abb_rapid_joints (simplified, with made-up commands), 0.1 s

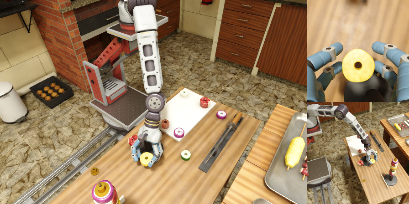R joints 40 77 72 107 -18 14, 722 -539 77, 13 -49 -86, -97 -25 0, 45, tips 18 -31 147, 18 30 147, -18 33 147, -18 -33 147. Torso joints 555. Base. Camera 1068 -861 826, -49 55 -68, 77 63 -4
MoveAbsJ [39.6,76.8,72.1,106.7,-18.0,14.3], v10, fine, tool0;
g_MoveTo 45.1;
Set_thumb [18.4,-30.7,147.0];
Set_index [18.4,30.4,146.7];
Set_middle [-18.4,32.9,147.4];
Set_ring [-18.4,-32.8,147.4];
Set_torso [555.5];
Set_base [0.0,0.0,0.0];

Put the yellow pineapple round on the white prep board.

MoveAbsJ [36.5,71.2,80.2,98.8,-17.5,22.8], v400, fine, tool0;
g_MoveTo 45.6;
Set_thumb [18.4,-31.1,147.0];
Set_index [18.4,31.1,146.8];
Set_middle [-18.4,30.7,147.2];
Set_ring [-18.4,-29.7,146.4];
Set_base [0.0,-0.1,0.0];
